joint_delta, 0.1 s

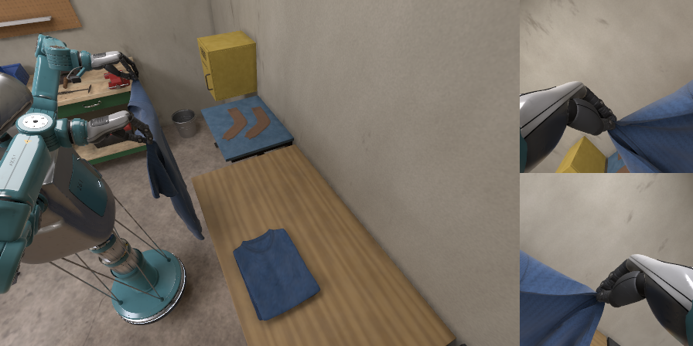R joints 151 57 -101 133 69 -79 78, 414 -205 1492, 58 -1 -82, 82 0 58, 0, tips 15 40 125, 22 48 125, 5 46 124. L joints 151 56 -101 133 69 -79 80, 416 196 1493, 57 0 -82, -82 0 -57, 0, tips 12 -40 124, 21 -46 124, 5 -49 126. Torso joints 478. Base. Camera 491 -811 1924, 26 61 -75, 91 -41 -2

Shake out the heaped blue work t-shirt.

R500500500500501499499500t506540477i495473485m501488493 L500500500500500499500500t509460477i496525485m500515491 B500500500
